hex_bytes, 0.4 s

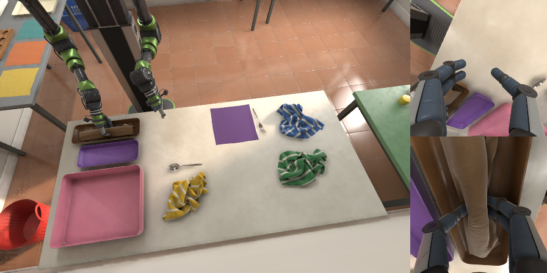R -601 1033 555, 1 100 -8, -13 8 99, 29, tips 0 -26 145, 12 20 147, -12 20 147. L -269 915 602, 0 100 0, 62 0 -78, 45, tips 0 32 146, 12 -31 147, -12 -31 147. Base. Camera 1057, -1 90 44, 100 1 0

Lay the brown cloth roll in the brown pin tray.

7FA7E58007907F2815A3F8007B78008008568008008527FF800800800800800800A36800800800800800800800800800800800800
